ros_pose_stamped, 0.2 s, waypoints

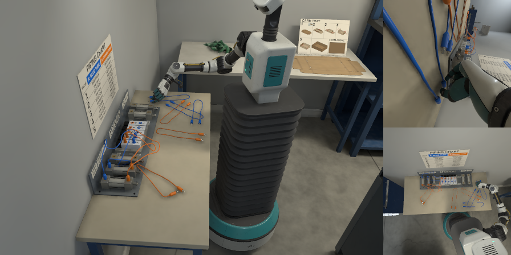R 512 -369 876, 80 -2 -60, 3 100 0, 13, tips 15 27 124, 15 67 125, 6 44 74, -10 40 66, -22 39 59. Base. Camera 615 1191 1864, -17 -77 -61, -98 21 2
pose: {position: {x: 0.5122, y: -0.3687, z: 0.8757}, orientation: {x: 0.012, y: 0.895, z: -0.004, w: 0.445}}
gripper: {position: 0.0131}
thumb: {thumb_x: 0.0154, thumb_y: 0.0272, thumb_z: 0.1242}
index: {index_x: 0.0154, index_y: 0.0666, index_z: 0.1251}
middle: {middle_x: 0.0064, middle_y: 0.0439, middle_z: 0.0737}
ring: {ring_x: -0.0099, ring_y: 0.0401, ring_z: 0.0656}
little: {little_x: -0.0217, little_y: 0.0391, little_z: 0.0595}
base: {forward: 0.0000, left: 0.0000, turn_left: 0.000}

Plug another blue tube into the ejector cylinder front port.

pose: {position: {x: 0.5122, y: -0.3685, z: 0.8703}, orientation: {x: 0.016, y: 0.895, z: -0.008, w: 0.445}}
gripper: {position: 0.0122}
thumb: {thumb_x: 0.0155, thumb_y: 0.0271, thumb_z: 0.1242}
index: {index_x: 0.0147, index_y: 0.0658, index_z: 0.1249}
middle: {middle_x: 0.0063, middle_y: 0.0440, middle_z: 0.0739}
ring: {ring_x: -0.0099, ring_y: 0.0400, ring_z: 0.0653}
little: {little_x: -0.0213, little_y: 0.0391, little_z: 0.0588}
base: {forward: 0.0000, left: -0.0003, turn_left: -0.001}
